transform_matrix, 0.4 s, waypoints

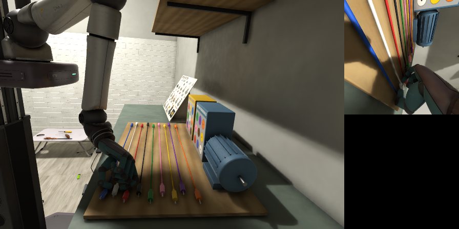R 425 -260 834, -2 -75 -66, 100 -3 0, 9, tips 17 30 106, 18 65 108, 6 43 74, -10 40 66, -22 39 59. Base. Camera 557 -652 1154, 0 97 -26, 100 1 6
matrix: 0.018 1.000 -0.018 0.425 0.663 -0.026 -0.748 -0.260 -0.748 0.001 -0.663 0.834; gripper: 0.009; thumb: 0.017 0.030 0.106; index: 0.018 0.065 0.108; middle: 0.006 0.043 0.074; ring: -0.010 0.040 0.066; little: -0.022 0.039 0.059
base: 0.000 0.000 0.000

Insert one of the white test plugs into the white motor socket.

matrix: 0.010 1.000 -0.012 0.425 0.672 -0.016 -0.740 -0.260 -0.740 -0.001 -0.672 0.832; thumb: 0.019 0.030 0.107; index: 0.018 0.064 0.108; middle: 0.006 0.044 0.073; little: -0.021 0.038 0.059
